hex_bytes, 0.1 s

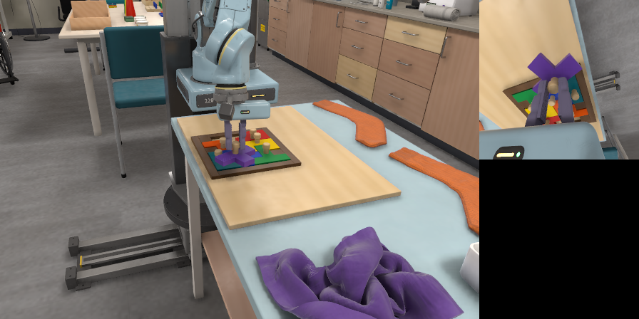R -12 339 697, 3 98 -18, -99 0 -16, 16. Camera 437, 1 47 88, 100 -1 0

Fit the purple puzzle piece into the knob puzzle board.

6CD8027C57E780188FFFF
